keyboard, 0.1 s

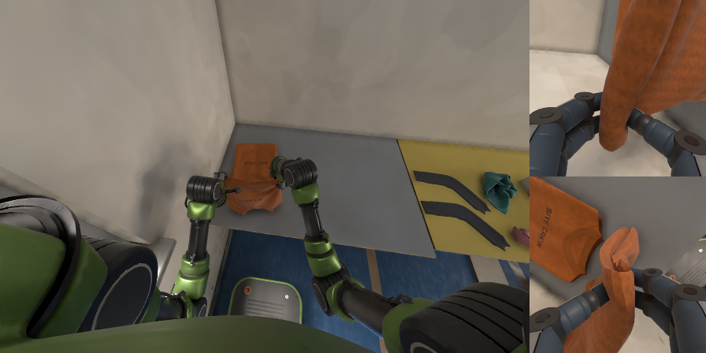R 53 640 412, -5 97 23, 54 22 -81, 5, tips 0 -10 142, 12 12 145, -12 12 145. L -168 639 411, -1 55 83, 7 83 -55, 2, tips 0 9 142, 12 -11 145, -12 -9 144. Base. Head 8 56. Camera 951, 0 83 56, 100 0 0

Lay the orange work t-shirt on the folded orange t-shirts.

R> a2 w1 x5 L> a2 w1 x1
